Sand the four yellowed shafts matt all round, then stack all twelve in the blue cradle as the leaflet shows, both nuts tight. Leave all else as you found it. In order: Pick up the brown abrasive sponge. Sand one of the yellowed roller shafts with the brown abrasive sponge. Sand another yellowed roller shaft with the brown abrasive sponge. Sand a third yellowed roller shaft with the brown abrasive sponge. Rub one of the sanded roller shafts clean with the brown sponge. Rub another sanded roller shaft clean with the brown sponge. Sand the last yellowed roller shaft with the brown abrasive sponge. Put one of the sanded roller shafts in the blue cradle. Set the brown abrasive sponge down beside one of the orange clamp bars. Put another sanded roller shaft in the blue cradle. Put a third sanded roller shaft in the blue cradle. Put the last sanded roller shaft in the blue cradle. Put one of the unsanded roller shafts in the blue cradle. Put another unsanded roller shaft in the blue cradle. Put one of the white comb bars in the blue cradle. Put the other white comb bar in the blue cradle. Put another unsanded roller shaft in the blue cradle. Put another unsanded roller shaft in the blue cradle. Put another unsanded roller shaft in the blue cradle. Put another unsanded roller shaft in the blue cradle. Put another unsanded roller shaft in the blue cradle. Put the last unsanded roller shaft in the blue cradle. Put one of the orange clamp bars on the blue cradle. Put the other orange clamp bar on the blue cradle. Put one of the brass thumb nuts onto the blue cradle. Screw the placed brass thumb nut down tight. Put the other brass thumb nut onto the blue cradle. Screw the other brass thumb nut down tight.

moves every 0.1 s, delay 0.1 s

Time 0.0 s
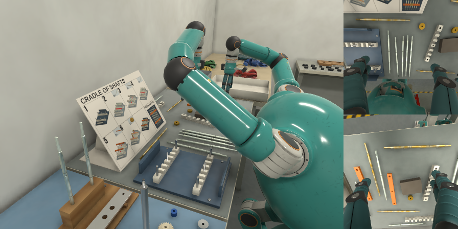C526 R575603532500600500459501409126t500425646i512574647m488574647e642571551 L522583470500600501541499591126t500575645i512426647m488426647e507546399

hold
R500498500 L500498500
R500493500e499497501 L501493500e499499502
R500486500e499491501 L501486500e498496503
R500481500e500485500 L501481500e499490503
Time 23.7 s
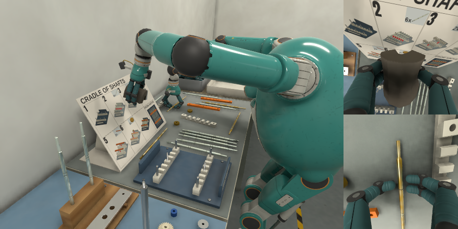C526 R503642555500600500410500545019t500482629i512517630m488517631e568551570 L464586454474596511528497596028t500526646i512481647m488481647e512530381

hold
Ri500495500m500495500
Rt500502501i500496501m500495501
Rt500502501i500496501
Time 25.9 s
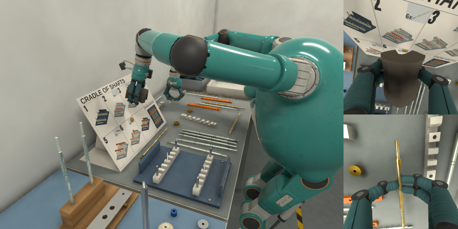C526 R505626555497600501406497534002t500489628i512508630m488508630e575539577 L467587456480598508513495599028t500526646i512481647m488481647e510530386

R534470503505459506500 L533511529496460482500
R532473501507456506500 L534510530493458482500
R528481497509455505500 L534512529490457483500
R522486494510455505500e526488511 L533511528488458484500e497503542
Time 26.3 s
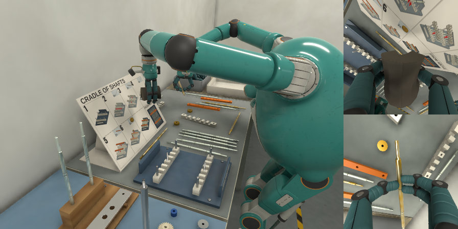C526 R519613557486599504405487473002t500489628i512508630m488508630e592530587 L482591469506600497455506589028t500526646i512481647m488481647e507532404

R516492490512455505500e519490507 L533511528485459486500
R512497488513455505500e512495504 L531510527484463488500
R511500486515456504500e508498503 L523508520487472491500
R509499486516457504500e506495501 L514504512491482495500
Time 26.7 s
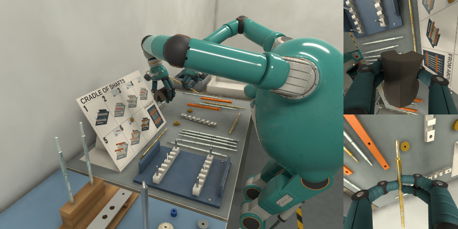C526 R525611553473596508445491417002t500489628i512508630m488508630e598527589 L496596480531594487418534547028t500526646i512481647m488481647e507535420

R509500485518457503500 L507503505495491497500
R508500485519457503500 L502501502
R506501483520458503500
R501500481521459503500
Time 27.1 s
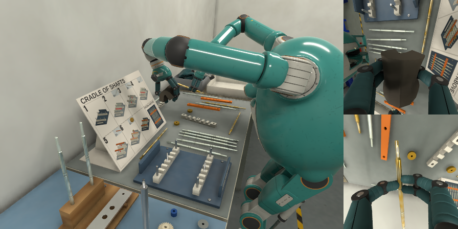C526 R529611546461591511507515401002t500489628i512508630m488508630e599526589 L499597483536592485415540534028t500526646i512481647m488481647e507536423

R495500477523460502500e480495489
R489500474524461502500e473493484
R485500472525463502500e467494478
R483500472524466502500e466493474 L500499501
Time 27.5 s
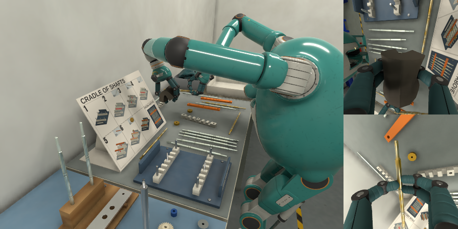C526 R525611536449585515558547433003t500489628i512508630m488508630e588524582 L499597483536592485415539535028t500526646i512481647m488481647e507536423

R487500478518474501500 L502502505
R492499486512484501500 L505503511
R497500494506492500500 L510506522
R499500499501498500500 L514508532
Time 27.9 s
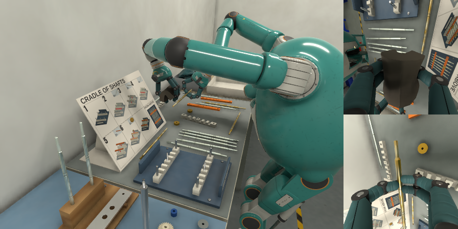C526 R521611528442580517574560469003t500489628i512508630m488509630e580522575 L500598486536592485415539535028t500526646i512481647m488481647e508537428

L515508536
L514508534
L511506525
L507504515
